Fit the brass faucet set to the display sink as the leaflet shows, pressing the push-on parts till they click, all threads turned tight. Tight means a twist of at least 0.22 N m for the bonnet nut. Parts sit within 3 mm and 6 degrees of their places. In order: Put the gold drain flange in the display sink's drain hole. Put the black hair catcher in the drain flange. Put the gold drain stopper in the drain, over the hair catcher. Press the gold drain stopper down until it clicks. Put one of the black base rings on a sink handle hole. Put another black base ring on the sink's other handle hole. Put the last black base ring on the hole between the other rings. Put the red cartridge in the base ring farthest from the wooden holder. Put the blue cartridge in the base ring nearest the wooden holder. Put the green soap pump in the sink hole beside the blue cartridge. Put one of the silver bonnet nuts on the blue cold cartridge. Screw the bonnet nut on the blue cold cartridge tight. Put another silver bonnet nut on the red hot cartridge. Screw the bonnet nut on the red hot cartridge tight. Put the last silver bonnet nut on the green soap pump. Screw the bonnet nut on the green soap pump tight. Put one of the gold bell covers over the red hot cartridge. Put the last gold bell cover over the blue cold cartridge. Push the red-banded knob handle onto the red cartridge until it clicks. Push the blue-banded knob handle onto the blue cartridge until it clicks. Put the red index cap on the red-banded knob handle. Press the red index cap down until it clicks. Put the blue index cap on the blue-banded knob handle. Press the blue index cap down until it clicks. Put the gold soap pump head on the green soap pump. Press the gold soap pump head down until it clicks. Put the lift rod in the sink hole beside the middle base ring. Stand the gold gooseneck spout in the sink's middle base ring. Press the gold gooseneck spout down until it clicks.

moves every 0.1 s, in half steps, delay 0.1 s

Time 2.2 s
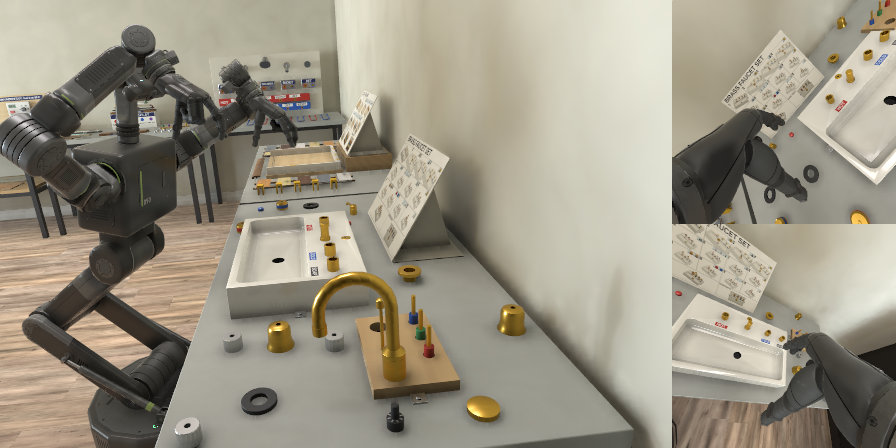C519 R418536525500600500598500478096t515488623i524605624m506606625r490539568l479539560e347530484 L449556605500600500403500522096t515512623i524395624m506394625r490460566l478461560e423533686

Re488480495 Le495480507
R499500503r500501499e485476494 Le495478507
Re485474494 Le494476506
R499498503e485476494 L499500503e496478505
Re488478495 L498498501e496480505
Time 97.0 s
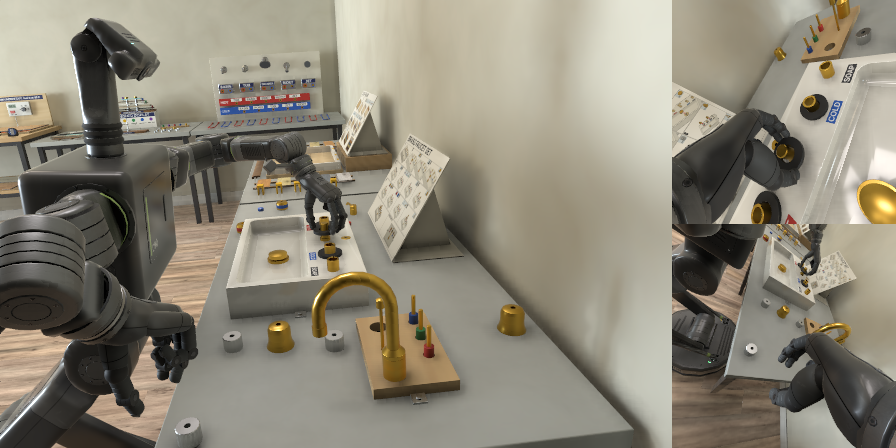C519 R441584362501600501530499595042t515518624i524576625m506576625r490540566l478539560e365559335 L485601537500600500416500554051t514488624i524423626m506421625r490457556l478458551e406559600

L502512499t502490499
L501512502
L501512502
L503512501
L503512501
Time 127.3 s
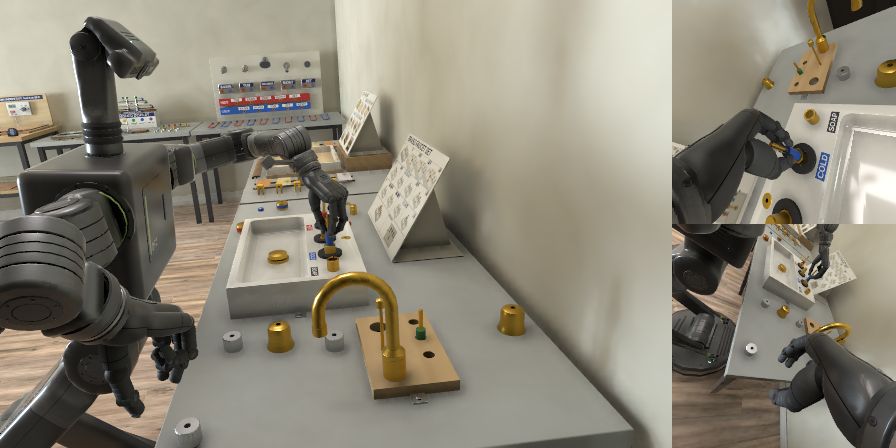C519 R441584362501600501530499595042t515518624i524576625m506576625r490540566l478539560e365559335 L488593512501600498423502564008t514465624i524442625m505441625r490457556l478458551e427555594

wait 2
L501506502
L501512502t502477491i498513495m500511495
L501518502t502474489i497514494m500512494
L501524502t503471487i497515493m500514493
L502526504t504468485i496517493m500516492
L500526504t504467484i496518492m499517491
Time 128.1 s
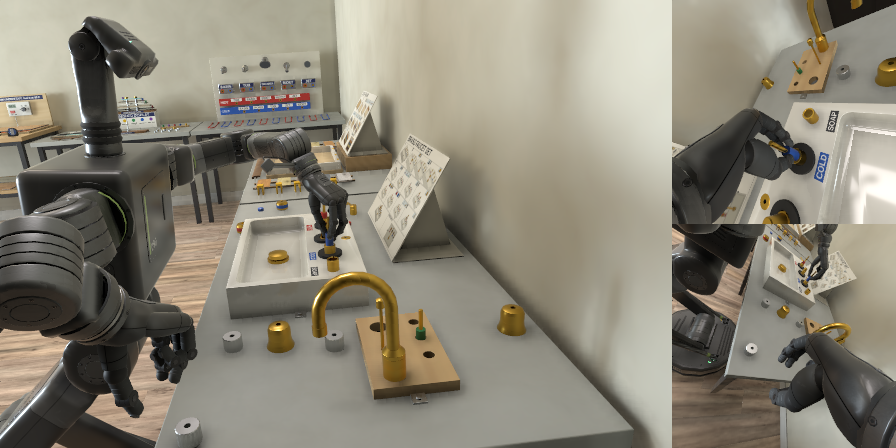C519 R441584362501600501530499595042t515518624i524576625m506576625r490540566l478539560e365559335 L488595512502600498423503564008t514465624i524443625m506441625r490457556l478458551e427556594

L499528503
L499530503
L502530504t506468485
L503532505
L503532505
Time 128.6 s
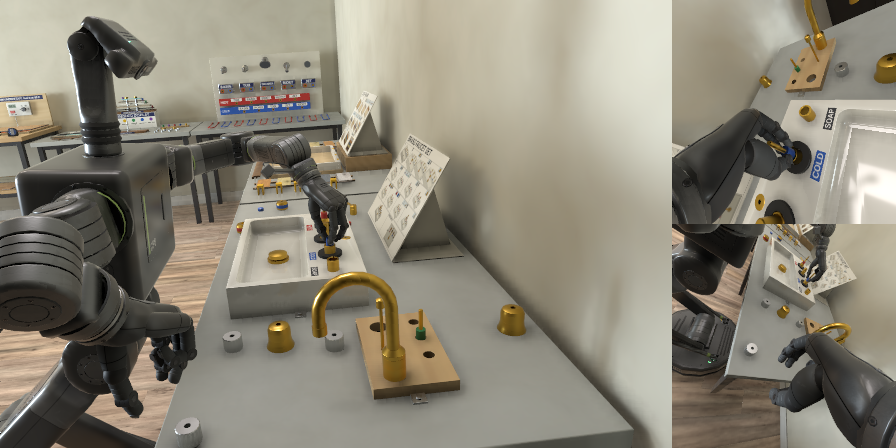C519 R441584362501600501530499595042t515518624i524576625m506576625r490540566l478539560e365559335 L488598512502600498423503564007t512464623i522442625m502443624r490457556l478458551e426557594

L503530505
L503528505t506466484i499517493
hold
L503528505502500504500
hold
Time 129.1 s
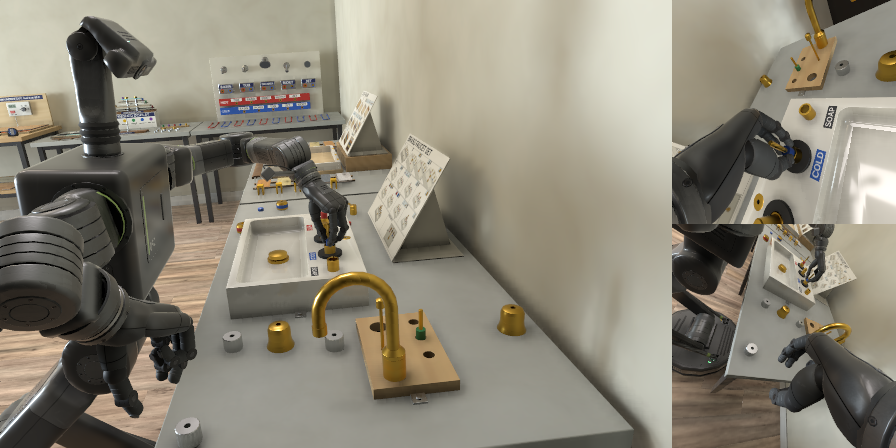C519 R441584362501600501530499595042t515518624i524576625m506576625r490540566l478539560e365559335 L488599512503600498423504564005t515465624i524443625m502446623r490457556l478458551e426558594

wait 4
L501514502501500502500t502482494i498508497m502506497
L501504502500500500500t500499500i500501500m500501500
L501502502t500501500i500499500m500499500
Lt500502500i500499500m499499500
Lt500501499i500498499m499498499
L501500502t500502500i500498500m499497500
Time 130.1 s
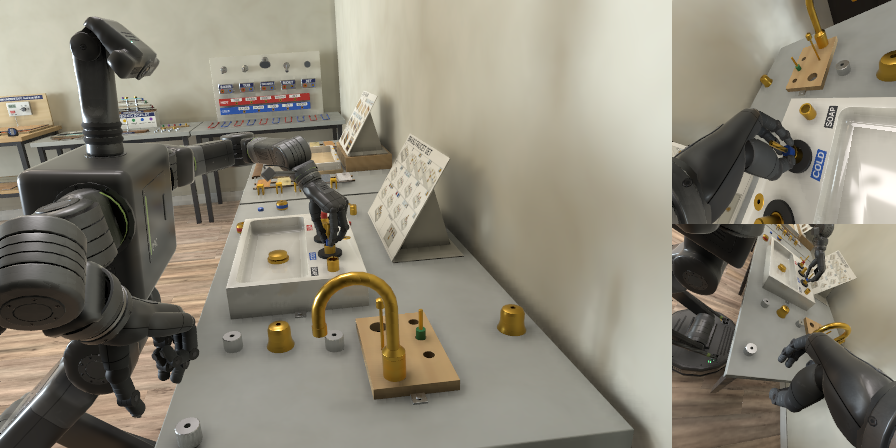C519 R441584362501600501530499595042t515518624i524576625m506576625r490540566l478539560e365559335 L489599512503600498423504564009t515467624i525441625m502445624r490457556l478458551e425558594

Lt500505500i499494500m501492501r500502503l500501503
Li499493500m503489501r500503504
Li499496500m502493501r500502506l501502506
L502496499m503497501l500501503
L502478499r500500503
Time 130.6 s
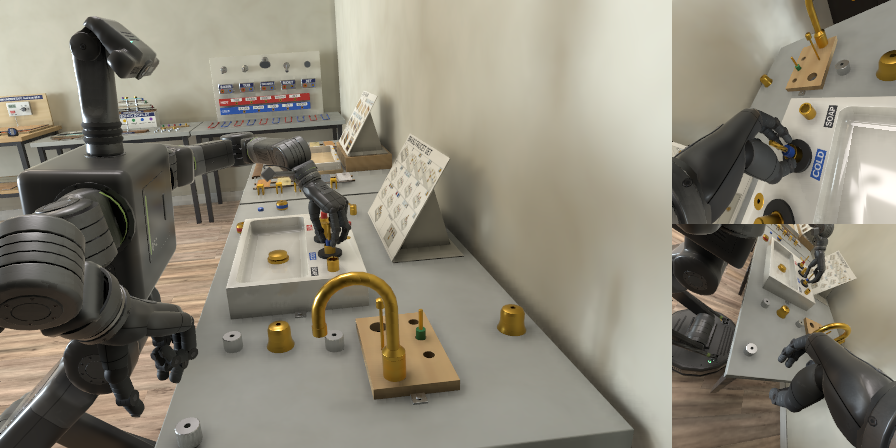C519 R441583362501600501530499595042t515518624i524576625m506576625r490540566l478539560e365559335 L488599512503600498423504564023t515472624i524434625m504434624r490460560l478460554e425558594

L501458502r500500502l500500502
L501444502m501500500r500500502
L503436501r500500502
L508430493r500500502l500500502
L515430481m500499500e533466482
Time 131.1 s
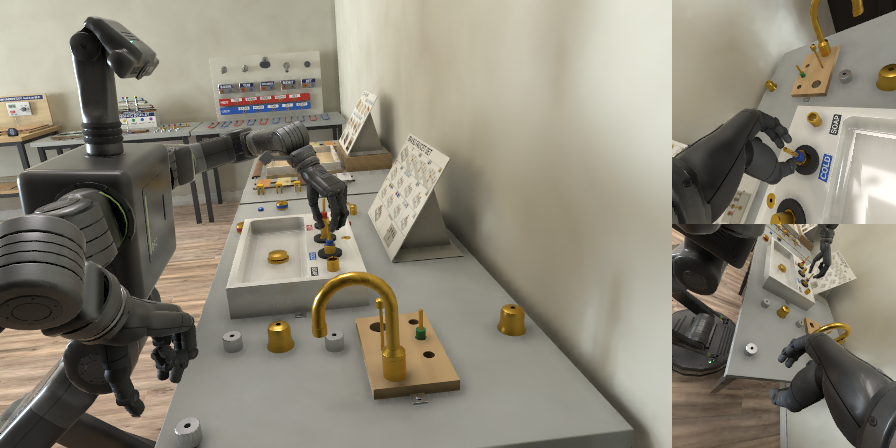C519 R441584362501600501530499595042t515518624i524576625m506576625r490540566l478539560e365559335 L488589512503600498423504564023t515473624i524434625m506434625r490460564l478460558e426554594

L531448451e561468465
L547472427501500502500e584476445
L556496410e592486431
L558510407l501501501
L557520408500500500500
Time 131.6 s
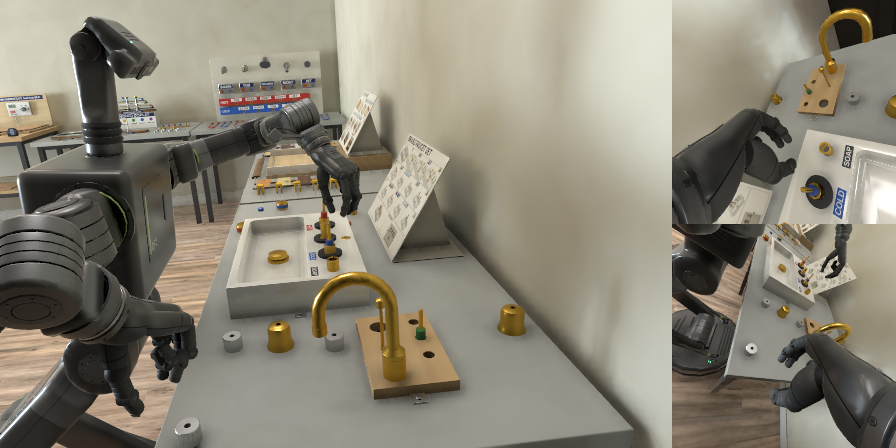C519 R441584362501600501530499595042t515518624i524576625m506576625r490540566l478539560e365559335 L497578498502600498423503564024t515473624i524434625m506433625r490460566l478460559e443548583

L556526410
L554528411
L554528411500500500500
L554528411e553506410
L556530410e546504409
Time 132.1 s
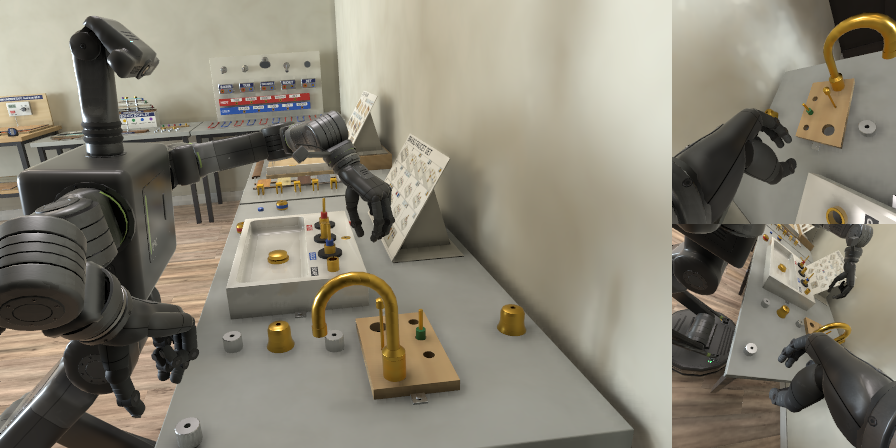C519 R441584362501600501530499595042t515518624i524576625m506576625r490540566l478539560e365559335 L511584473501600499423502564024t515473624i524434625m506433625r490460566l479461560e461549561

L556532410
L553532414
L549534419500500500500
L545536428
L533534448
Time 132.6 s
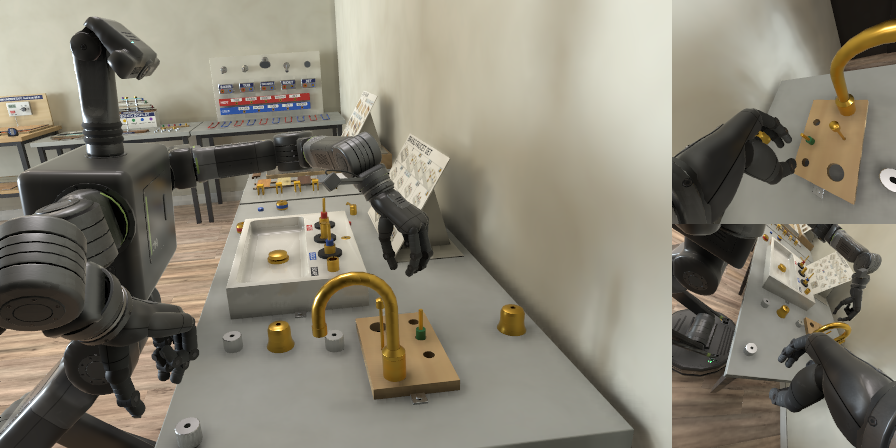C519 R441584362501600501530499595042t515518624i524576625m506576625r490540566l478539560e365559335 L525592450500600499423500564024t515473624i524434625m506433625r490460566l479461560e471552536

L521528468
L512520484
L506516494
L504512498
L502506499
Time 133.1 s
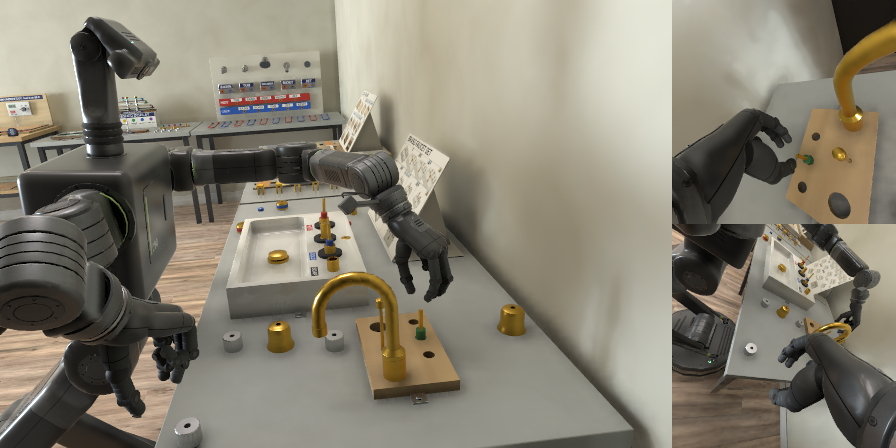C519 R441584362501600501530499595042t515518624i524576625m506576625r490540566l478539560e365559335 L530599441500600499423501564024t515473624i524434625m506433625r490460566l479461560e473556526

L500502500
hold
hold
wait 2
L497498504
hold
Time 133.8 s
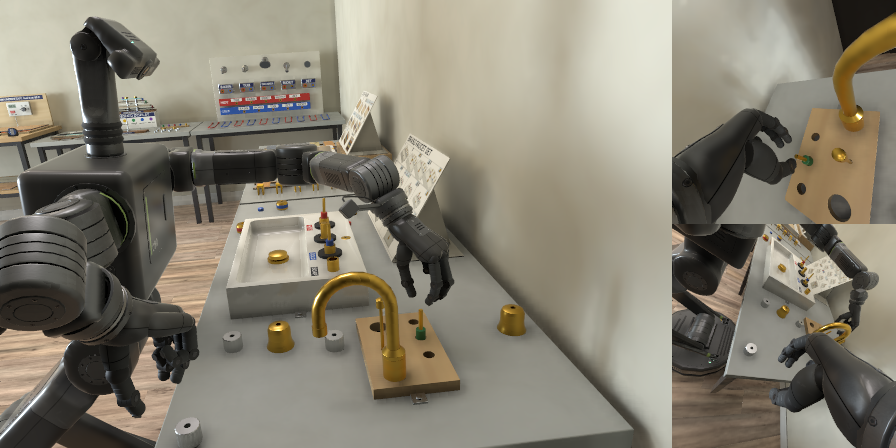C519 R441584362501600501530499595042t515518624i524576625m506576625r490540566l478539560e365559335 L530600440501600499423501564024t515473624i524434625m506433625r490460566l479461560e473557525

hold
hold
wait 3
L499516503e501500497
L499536503
L499552503
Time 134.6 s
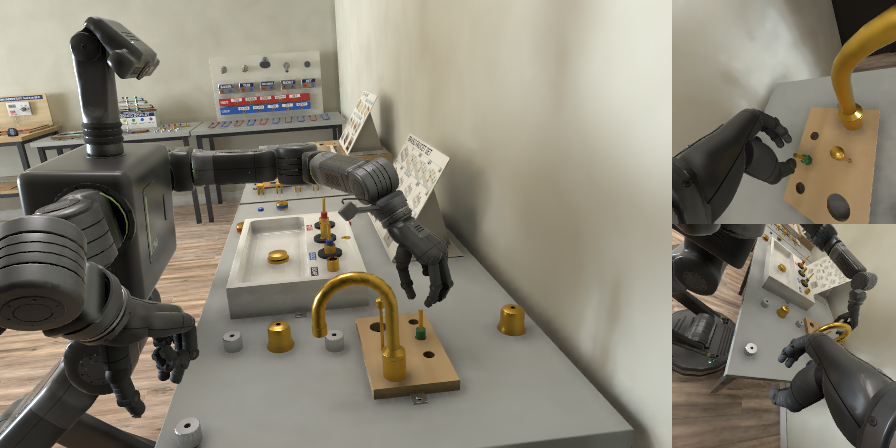C519 R441584362501600501530499595042t515518624i524576625m506576625r490540566l478539560e365559335 L530602441501600499423501564024t515473624i524434625m506433625r490460566l479461560e473557526

L499554503500500500500
L501550502
L500544500
L498534501
L498524501
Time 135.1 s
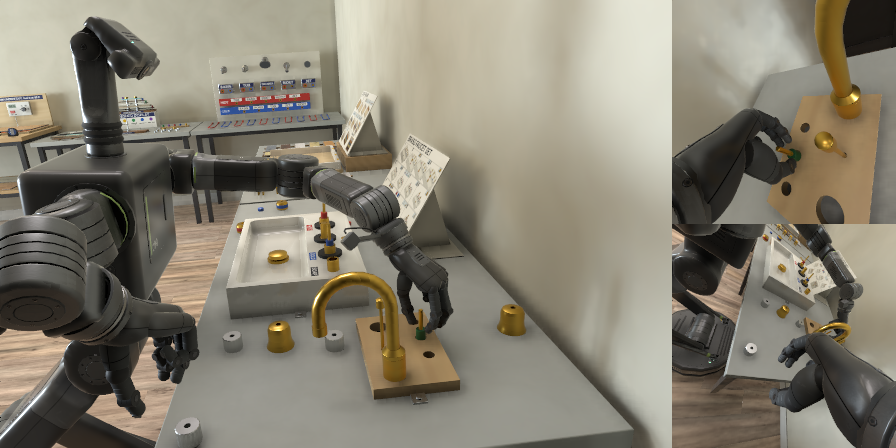C519 R441584362501600501530499595042t515518624i524576625m506576625r490540566l478539560e365559335 L530616441501600499423501564024t515473624i524434625m506433625r490460566l479461560e472564525

L499510503
hold
hold
Lt500498500i500502500m500503500
Lt500496500i500504500m500505500
hold
